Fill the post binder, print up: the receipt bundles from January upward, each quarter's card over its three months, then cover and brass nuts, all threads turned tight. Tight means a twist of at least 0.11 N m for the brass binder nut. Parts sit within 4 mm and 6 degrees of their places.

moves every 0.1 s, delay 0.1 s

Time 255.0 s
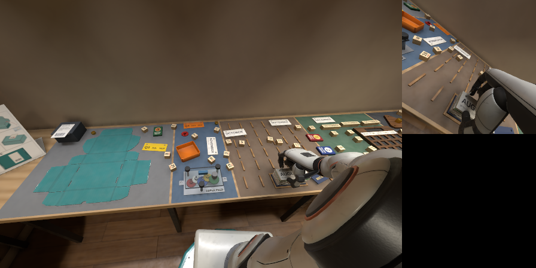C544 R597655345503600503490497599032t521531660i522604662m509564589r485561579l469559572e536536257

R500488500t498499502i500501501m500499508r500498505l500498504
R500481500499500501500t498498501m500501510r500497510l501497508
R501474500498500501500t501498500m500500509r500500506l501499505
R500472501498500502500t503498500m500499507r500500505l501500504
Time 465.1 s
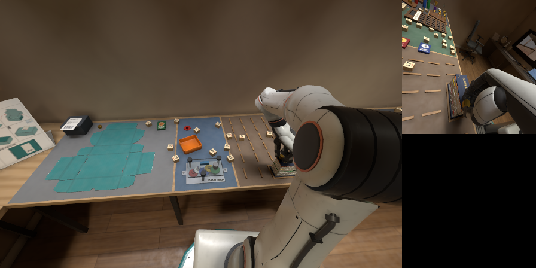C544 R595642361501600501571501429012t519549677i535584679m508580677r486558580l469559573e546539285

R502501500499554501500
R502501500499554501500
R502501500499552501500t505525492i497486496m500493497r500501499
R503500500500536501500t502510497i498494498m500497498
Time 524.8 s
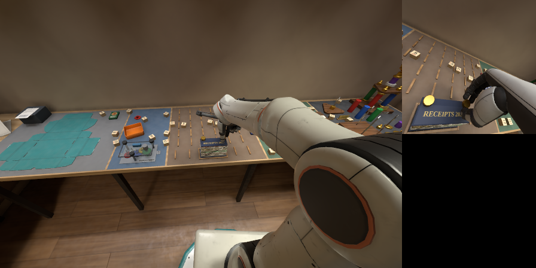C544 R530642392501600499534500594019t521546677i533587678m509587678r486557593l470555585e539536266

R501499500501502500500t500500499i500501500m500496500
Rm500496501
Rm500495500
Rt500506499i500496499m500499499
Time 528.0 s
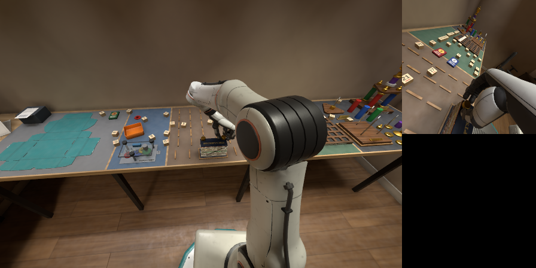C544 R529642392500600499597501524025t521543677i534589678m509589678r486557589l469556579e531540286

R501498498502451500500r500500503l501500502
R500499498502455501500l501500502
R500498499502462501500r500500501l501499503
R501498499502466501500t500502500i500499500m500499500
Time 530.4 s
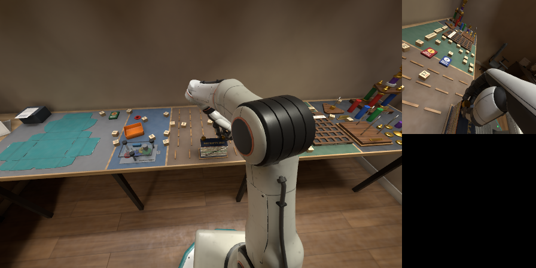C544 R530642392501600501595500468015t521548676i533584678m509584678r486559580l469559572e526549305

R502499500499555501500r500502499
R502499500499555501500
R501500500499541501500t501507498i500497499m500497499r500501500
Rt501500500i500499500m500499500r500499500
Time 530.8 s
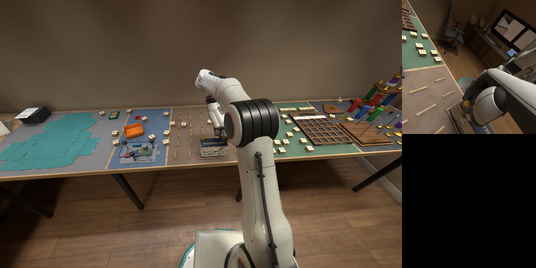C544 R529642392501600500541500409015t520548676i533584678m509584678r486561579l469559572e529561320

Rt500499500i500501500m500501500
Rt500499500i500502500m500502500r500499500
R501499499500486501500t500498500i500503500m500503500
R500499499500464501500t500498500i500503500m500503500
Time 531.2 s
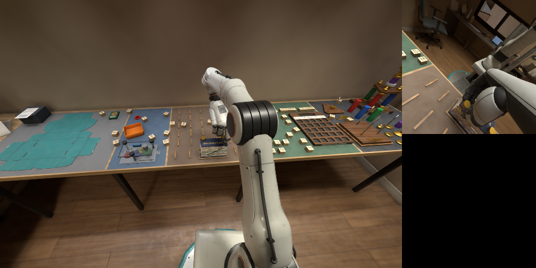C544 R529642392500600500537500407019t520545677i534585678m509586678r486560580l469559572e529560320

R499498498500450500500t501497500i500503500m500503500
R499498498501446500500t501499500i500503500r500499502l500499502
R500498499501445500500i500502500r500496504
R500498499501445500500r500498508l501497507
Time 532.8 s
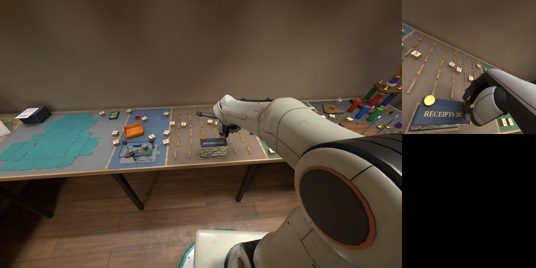C544 R530642392500600499534500594018t521546677i534585679m509586679r486557594l470555585e539536266

Rt501512497i499495498m500495498r500500496l501501496
R501499500500501500500t502516495i499492497m499493496
Rt502515496r500500496l502501496
Rt502515496i498492498m499492497r500500496l501501496
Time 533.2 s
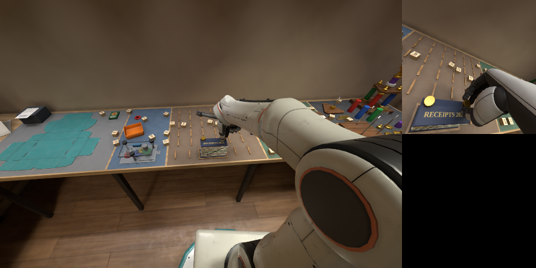C544 R530642392500600500536500593015t521548676i534584678m509585678r486557590l470556581e539536266

R500499499500504500500i498493498m500493498r500501496
R500499500500517500500r500501496l500501497
R501499500500530500500r500501496l500501497
R501499500500537500500
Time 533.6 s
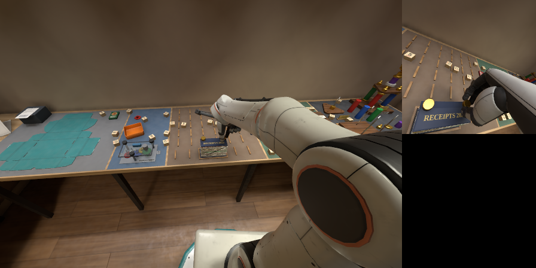C544 R529642392499600500552501586015t522548677i534584678m509584678r486558585l470557577e538536270

R501499501500543499500t500515495r500501496l500501497
R501499501499546499500
R501499501499549499500m500494497r499501497l500501497
R501499501499550499500r499502498l500501498
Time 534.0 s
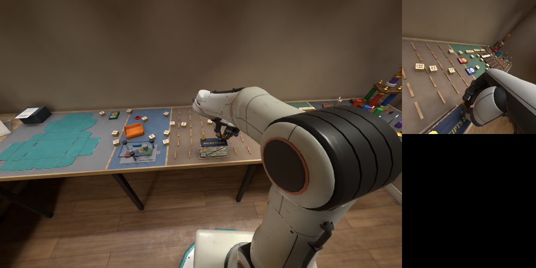C544 R530642392499600501593500536015t521547677i534583678m509584678r486559581l469559574e531540286

R502499501499552500500
R502499501499554500500
R502499500498554500500
R502499500499554501500
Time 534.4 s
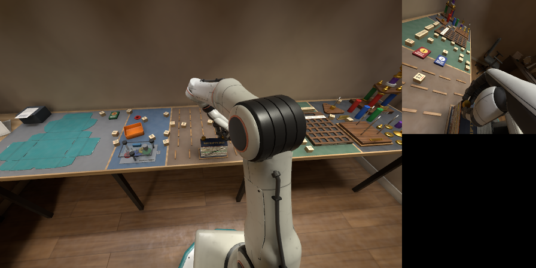C544 R529642393501600501590500457015t520547676i533583678m509584678r486560579l469559572e526551308

R503499500499554501500
R503499500499551501500t502512497i499496499m500495498r500501500
R503499500499531501500t501504499i500499499m500498499
Rt500499500i500501500m500500499r500499500
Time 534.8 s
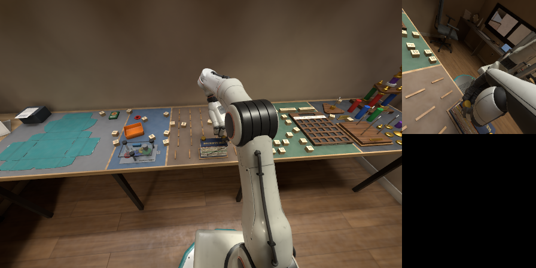C544 R530642393501600500536500407015t520548676i533583678m509585678r486560579l469559572e530561321

R502499499t500498500i500501500m500501500r500499500
R501499499501494501500t501498500i500502500m500502500
R499499498501475501500t501498500i500503500m500502500
R497499497500456500500t500497500i500504500m500503500
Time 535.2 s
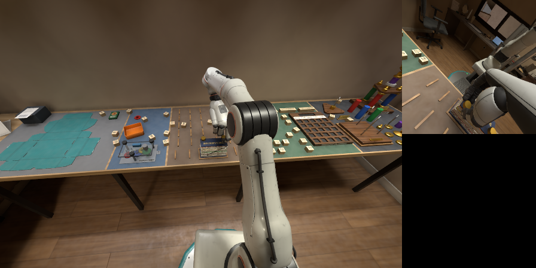C544 R530642393500600500542500409020t520545677i534585678m509587678r486560580l469559572e529559318

R498498497500447499500t500498500r500500501l500499501
R499498498500445500500t501500500i500502500r500500505l501498505
R500498498500446500500r500499505
R501499498501448499500i500501500r500498509l501498508
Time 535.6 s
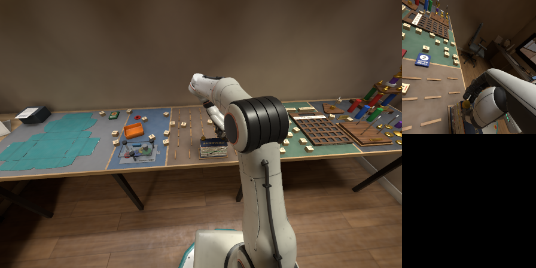C544 R529642392499600499597500475025t521543677i534589678m509590678r486559584l469557576e527547301

R500499498501448500500r500499506l500499505
R500499498501451500500r500500505l500500504
R500499498501451500500r500500503l501500502
R500499498501452500500r500500503l501500502
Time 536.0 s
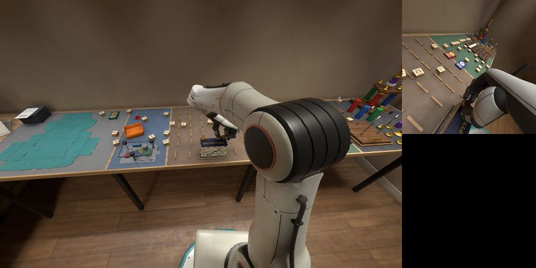C544 R529642392500600499591500542025t521543677i534589678m509590678r486558590l469557581e533538281

R501498498501455500500
R501498498502462501500r500499502l500499502
R501499498501466501500t500501500m500498500
R501499499501478501500t500505500i500496500m500494500
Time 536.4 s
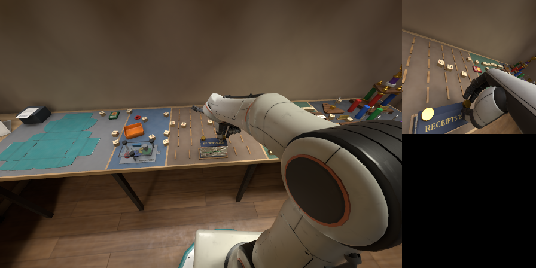C544 R529642392501600499547501588025t521543677i534589678m509590678r486557593l469556584e539536267

hold
Rt500505500i500495500m500498500l501500500
R501499499501502501500t501500500i500495500m500500499
Rt501505498i500498499m500496498
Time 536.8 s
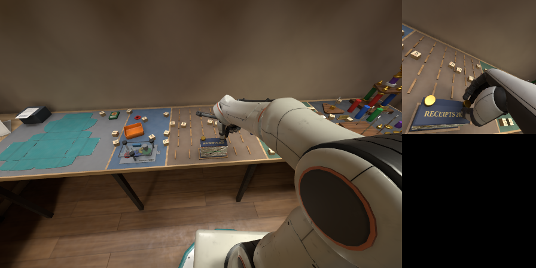C544 R529642392500600500535500594018t521547677i534586678m509587679r486557594l470555584e539536266

Rt501510497i499497498m500493497r500500496l500501497
Rt501512497m500493498l501500496
Ri499496499r500500496l501501496
Rr500500496l501501496
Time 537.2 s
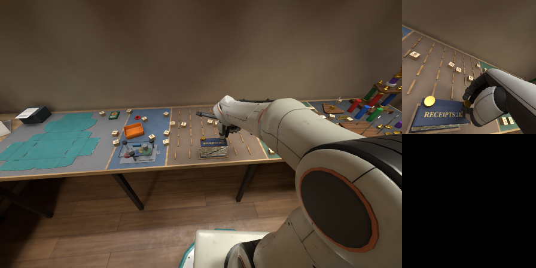C544 R529642392500600500536500593017t521548676i534586677m509586678r486557590l470556581e539536266

R500499500500510500500t501516495i499493498m499491496r500500496
R500499500500525500500t501518494i498492497m499490496r500501496l500501497
R500499500500534499500t502521493i498490497m499489495r500501496l500501497
R501499501500541499500t502523492i498490497m500488495r499501496l500501497
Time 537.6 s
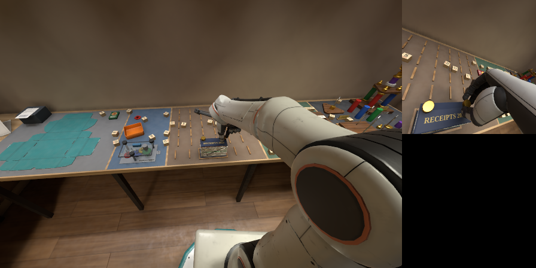C544 R529642392499600500557500582015t522549676i534585678m508585678r486557585l470557577e537536271

R501499502499546499500t502526491i498488496m500487495r499501496l500501497
R501499502499549500500l500501497
R502499502499551500500r500502498
R502499501499553499500r500502498
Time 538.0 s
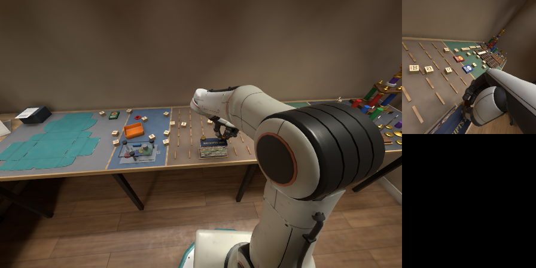C544 R529642393499600501597500525014t522548676i534584677m509584678r486558581l469559573e530541290

R502499501499552499500
R503499501499553500500r499502499
R504499501499555501500
R503499501499554501500
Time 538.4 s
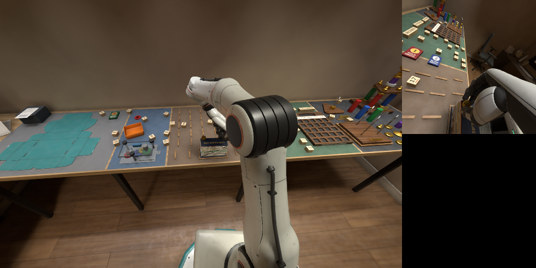C544 R530642393501600501585500448014t522548676i534584677m509584678r486560580l469559572e526553311

R503499500499554501500t501524492i498491497m499489495
R503499500500537501500t500511497i499496499m500495498
Rt500499500i500501500m501500500r500499500
R502499499i500501500m501500500
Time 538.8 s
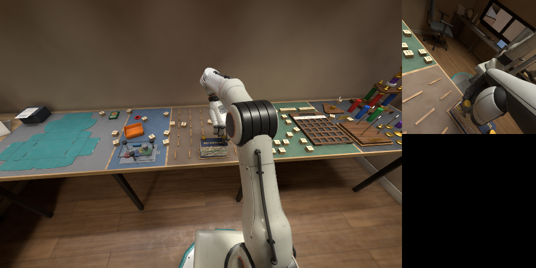C544 R530643393501600500537500407015t521548676i534584678m509585678r485561580l469559572e530561321

R503499499500498500500t501498500i500502500m500501500
R501499499500482500500t501499500i500503500m499501499r500501500
R499498497500460500500t501498500i500504500m500503499
R498498496500449500500t501498499i500501500m500502499
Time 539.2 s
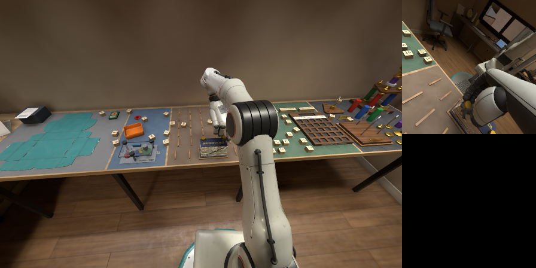C544 R530643393500600500554500416021t521545677i534587677m509587678r486560580l469559572e527557316

R499498497500446500500
R500499498500446500500
R500498498500446500500
R500499498501446500500l499500500
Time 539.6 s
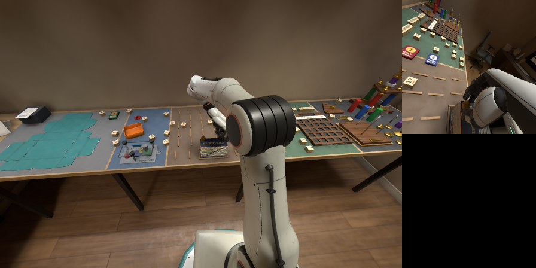C544 R530642392500600499598500482024t522543676i534587678m509589678r486561580l469559572e528544296

R500499498501450500500
R501499498501451500500i500501500m500501500r501498503l500499502
R501498498501451500500r501496505l501497507
R501498498502455500500t499500500i500502500r501497509l501498505
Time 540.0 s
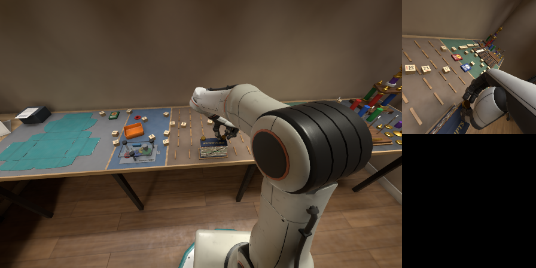C544 R530642392500600498583501556025t522543676i534588678m509590678r486559582l468558574e535537276

R500499498502461501500r499500506l502498507
R500499498501466501500t499500501r499499505l501499506
R501498499501475501500t500503501i500497501m500495500r499500506l501499506
R502498500501489501500
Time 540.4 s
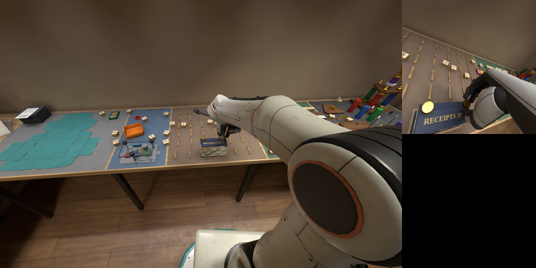C544 R530642392501600499539501592026t521543676i534589678m509590678r486557590l470555583e539536266

R501499500501498501500t500505500i500496500m500495500
R501499499501502500500t500505500i500500499m500495500
R500499499501502500500t500501500m500499500
Rt501510497i499493498m500496498r500500498l500501498
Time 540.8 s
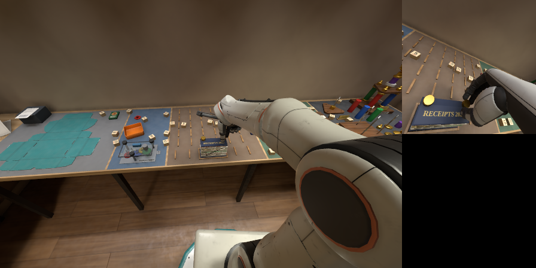C544 R530642392501600500535500594018t521547677i534588678m509584678r486557594l470555585e539536266

Rt502518494i498488497m499493496r500500496l501500496
Rt501516495i499490498r500500496l501501496
Rt502518494i498490497m500492496r500500496l501501496
Ri498489497m500494497r500500496l501501496
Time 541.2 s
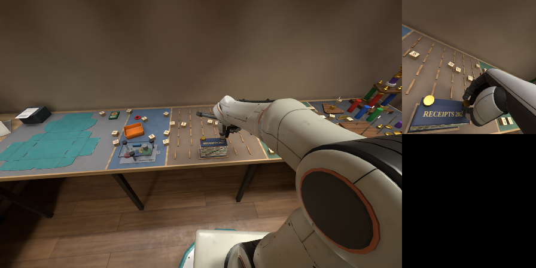C544 R530642392500600500536500593014t521549676i534586678m508582677r486557590l470556581e539536266

R500499500500502500500r500501496
R500500499499515500500r500501496l500501497
R500499499499528500500r500501496l500501497
R500499500500536500500t503520493i498487495m500493497r500501496l500501497
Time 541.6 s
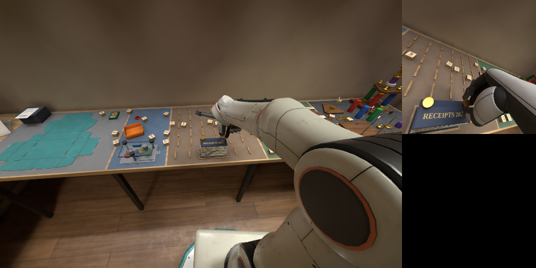C544 R530642392500600500550500587014t520549676i534586678m508582676r486558585l470557577e538536269

R500499500500542500500t504523492i497486495m500492497r500501496l500501497
R500499500499544500500t504525491i497485495m500492497l500501497
R500499500499529499500r499502498l500501498
R500499500499512499500t505526491
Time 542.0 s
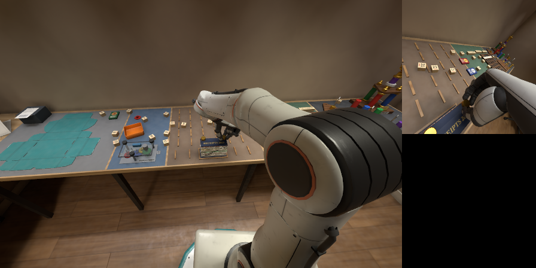C544 R530642392499600501590500543013t520549676i534585678m509581676r486559581l469559573e533538282

Rt505525491r499502499
Rt505523492i497486495m500494497r500502499
R501499499500501500500t504517495i498489497m500497499
R501499500500513500500
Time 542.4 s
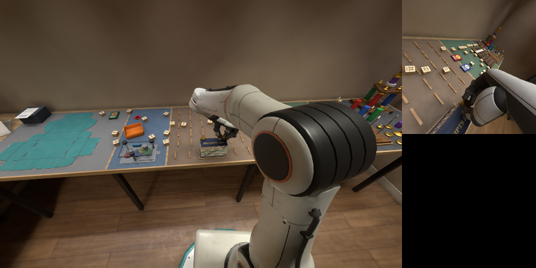C544 R529642392500600500592500539013t520549676i534586678m509581676r486561580l469559572e532539283

R501499500500527500500t504519494i497488496m500496499
R500499500499533500500t505522492i497487495m500495497
R500499500499533500500t505525491i497486495m499493497
R501499500499521500500t505526491i497485495
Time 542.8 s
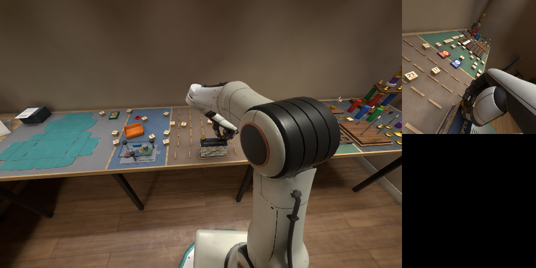C544 R529642392500600500600500501013t521549676i534585678m509581676r486561579l469559572e528544295

R501499500500508500500
hold
hold
R502499500500514501500
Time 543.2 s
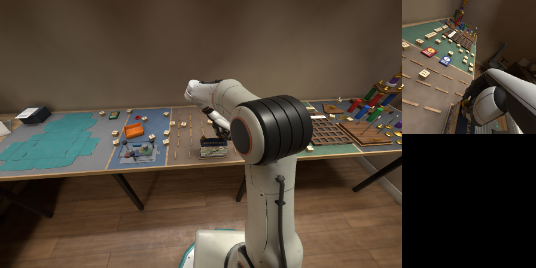C544 R529642392500600500599500488013t520549676i534586678m508581676r486561579l469559572e527545297

R502498500500529501500
R501499500499534500500
R501499500499532500500
R502499500500521500500t508525491i497484494
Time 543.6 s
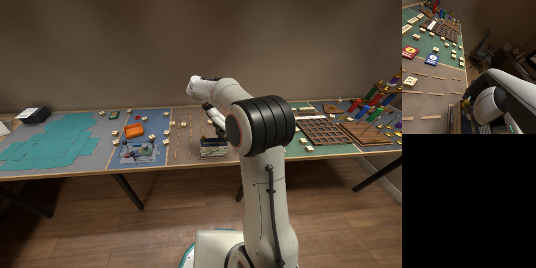C544 R529642392500600500587500450013t518549676i534585678m508581677r486561579l469559572e526552309

hold
hold
R502498499500507501500t511526491
R502498499500514501500
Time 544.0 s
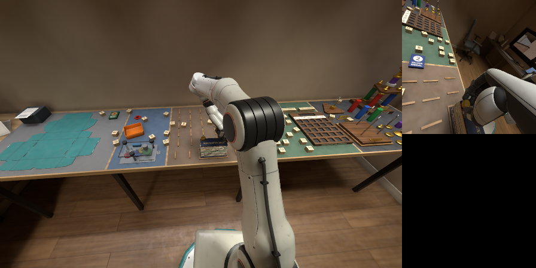C544 R529642392500600500580500439013t518549676i534584678m508582677r486561579l469559572e526554312

R502499499500517500500
R501499499500515500500
R501499499500509500500
hold
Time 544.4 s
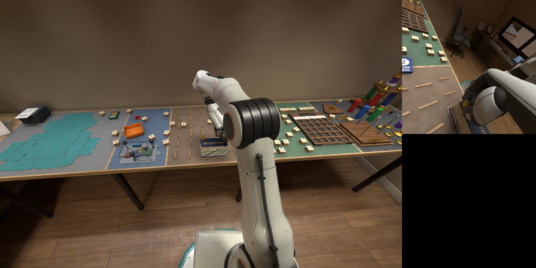C544 R529642392500600500564500424013t521549676i534584678m508583677r486561579l469559572e527557315

hold
Rt505519494i497489496m500493497
R501499498500500501500t502507498i499496499m500498499
R501499498500499501500t500499500i500501500m500501500
R501499499500499500500t500499500i500501500m500501500
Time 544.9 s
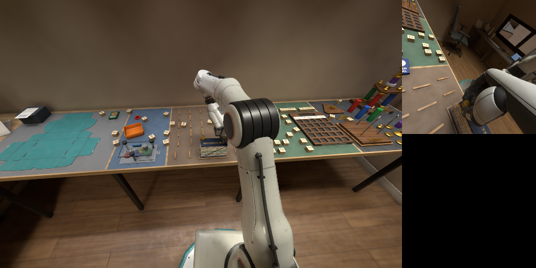C544 R529642392500600500564500423015t521548676i534584678m508583677r486561579l469559572e527556315

Rt500499500i500502500m500502500
Rt501499500i500502500m500503500
Rt501498500i500503500m500504500
hold
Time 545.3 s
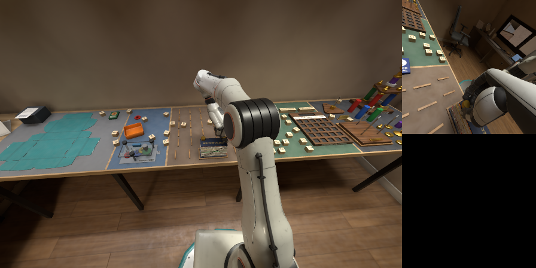C544 R529642392500600500565500424020t521545677i534587678m508586677r486561579l469559572e527556315

Rt500498500
Rt500496500i500504500m500504500r500497504l501498505
Rm501504500r500498505l500498504
Ri500504500m501504500r500497509l501497508
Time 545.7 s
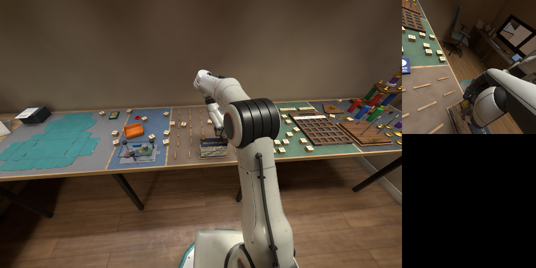C544 R529642392500600500565500424029t521541677i534591678m508591677r486559583l469557576e527556315

Rr500500506l500499505
Rr500500505l501500504
R500498499r500500503l501500502
R500494499r500500503l501500502
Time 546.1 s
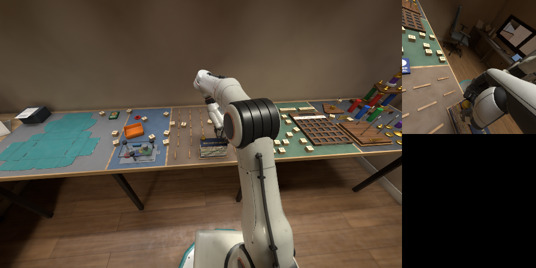C544 R529642392500600500565500424031t521540677i534593678m509593677r486558590l469556581e527556315

R501488499r500500503l500500502
R501483499r500499502l500500502
R501482499r500499502
R501483499l501499501
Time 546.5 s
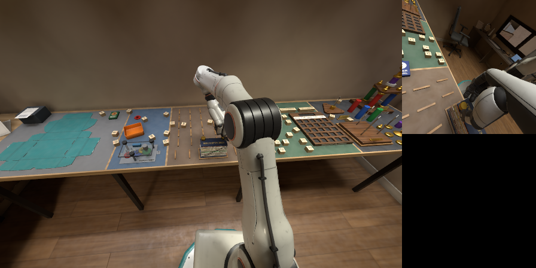C544 R529636392500600500565500424032t521540677i534593678m509593678r486558593l469556584e527555314

R502485499500499500500t500497500i499503500m500503500
R507490497500495500500t500491500i499508500m500509500
R513492496500491500500t500486500i500513500m500514500
R520491494500486500500t500483500i500516500m500516500
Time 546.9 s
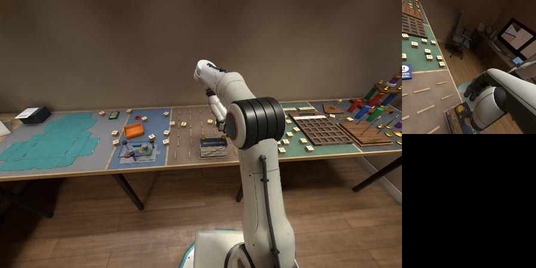C544 R532631392500600500570500429048t521532677i533601678m509602678r486557594l470555584e528553311

R526489493500482500500t500482500i500517500m500517500
R529487492500479500500t500482500i500517500m500517500
R530487492500478499500t500482500i500517500m500517500
R531487491500478499500t500485500i500515500m500514500
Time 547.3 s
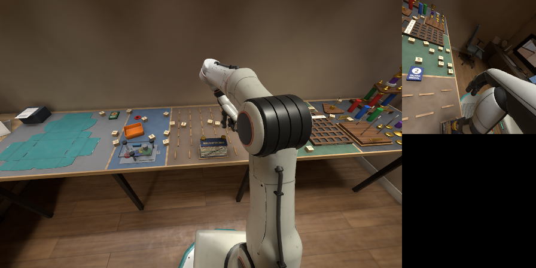C544 R544626389499600500589501454093t521510677i534623678m509624678r486557594l470555584e532545299

R530487491501478499500i500509500
R529487492501479499500
R526488493500482499500
R520491494500486499500
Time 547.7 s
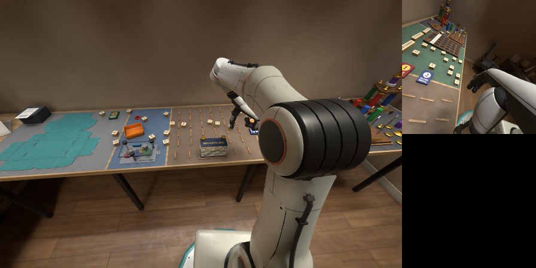C544 R556621386499600500599501483111t521500677i534632678m509632678r486557594l470555584e537539285

R513494495501490499500
R506497497
hold
hold
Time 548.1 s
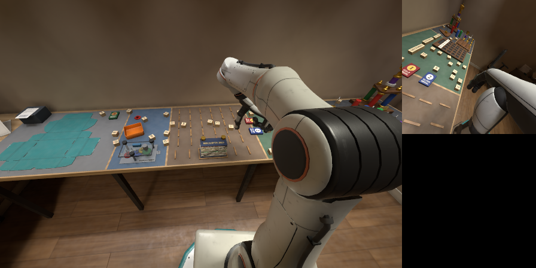C544 R560620385500600500600500492111t521500677i534632678m509632678r486557594l470555584e538538280

R501499500500500500500
hold
hold
hold
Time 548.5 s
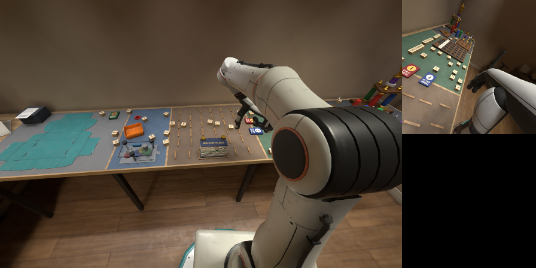C544 R560619385500600500600500492111t521500677i534632678m509632678r486557594l470555584e538538281

hold
hold
hold
hold
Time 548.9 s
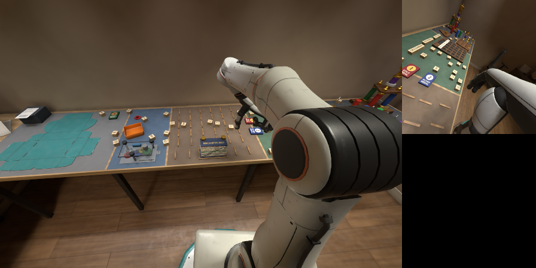C544 R560619385500600500600500492111t521500677i534632678m509632678r486557594l470555584e538538281

hold
hold
hold
hold
